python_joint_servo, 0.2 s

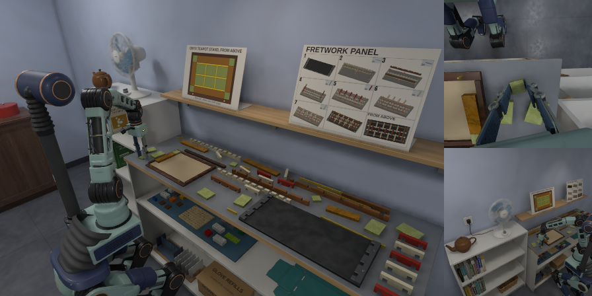R joints -46 13 -5 104 1 63 27, 363 294 18, 1 0 -100, -24 97 0, 40. Torso joints 118. Base. Camera -290 -993 694, 64 63 -43, 69 -72 -4
arm.servo_j([-0.807, 0.230, -0.095, 1.810, 0.019, 1.097, 0.467])
arm.gripper.move(0.040)
torso.move(0.118)
base.move(0.000, 0.000, 0.000)

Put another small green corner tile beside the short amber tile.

arm.servo_j([-0.807, 0.230, -0.095, 1.808, 0.019, 1.099, 0.467])
arm.gripper.move(0.022)
